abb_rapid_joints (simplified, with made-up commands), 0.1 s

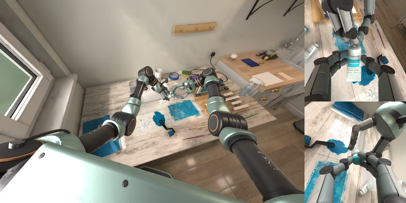R joints 56 -5 36 47 -101 -45, 621 -17 200, -22 73 -65, 63 61 48, 9, tips 0 -12 144, 12 13 146, -12 15 146. L joints 39 -7 67 37 -100 26, 610 25 173, 1 -66 -75, -97 -17 14, 28, tips 0 21 146, 12 -23 146, -12 -25 146. Torso joints 751. Base. Head 14 52. Camera 128 18 726, 59 15 -79, 24 -97 0
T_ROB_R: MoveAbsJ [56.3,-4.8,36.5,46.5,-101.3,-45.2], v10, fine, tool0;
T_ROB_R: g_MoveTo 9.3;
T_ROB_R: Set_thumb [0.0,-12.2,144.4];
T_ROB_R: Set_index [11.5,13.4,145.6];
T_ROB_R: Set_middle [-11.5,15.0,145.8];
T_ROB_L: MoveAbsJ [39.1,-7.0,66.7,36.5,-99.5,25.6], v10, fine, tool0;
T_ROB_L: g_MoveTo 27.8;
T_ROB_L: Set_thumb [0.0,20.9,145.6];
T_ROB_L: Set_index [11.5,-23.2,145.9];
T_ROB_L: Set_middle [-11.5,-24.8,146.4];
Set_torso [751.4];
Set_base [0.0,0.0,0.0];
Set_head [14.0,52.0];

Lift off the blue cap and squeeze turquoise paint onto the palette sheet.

T_ROB_R: MoveAbsJ [57.1,-4.7,34.8,46.7,-100.9,-72.3], v80, fine, tool0;
T_ROB_R: g_MoveTo 0.0;
T_ROB_R: Set_thumb [0.0,15.6,128.5];
T_ROB_R: Set_index [11.5,-6.8,136.2];
T_ROB_R: Set_middle [-11.5,-7.3,135.8];
T_ROB_L: MoveAbsJ [39.1,-7.0,66.8,36.5,-99.6,25.4], v10, fine, tool0;
T_ROB_L: g_MoveTo 12.3;
T_ROB_L: Set_thumb [0.0,9.2,141.6];
T_ROB_L: Set_index [11.5,-13.1,143.0];
T_ROB_L: Set_middle [-11.5,-16.2,144.3];
Set_base [0.0,-0.1,0.0];
